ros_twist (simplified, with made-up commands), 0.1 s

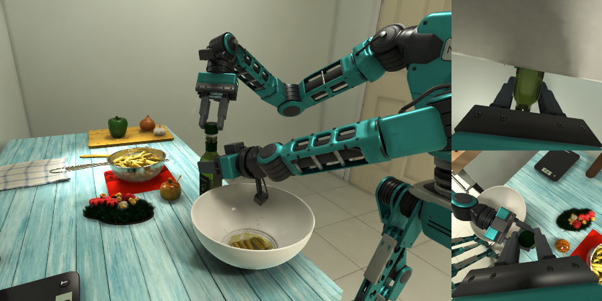R 505 -328 240, 35 45 -82, 79 -61 0, 32. L 504 -327 135, 27 -90 -33, 96 29 0, 47. Camera 772 294 418, -42 -84 -34, -90 44 2

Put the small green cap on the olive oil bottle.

right_twist: {linear: {x: 0.000, y: 0.002, z: -0.026}, angular: {x: 0.00, y: 0.00, z: 0.00}}
right_gripper: {position: 0.000}
left_twist: {linear: {x: -0.001, y: -0.001, z: 0.000}, angular: {x: 0.00, y: 0.00, z: 0.00}}
left_gripper: {position: 0.038}
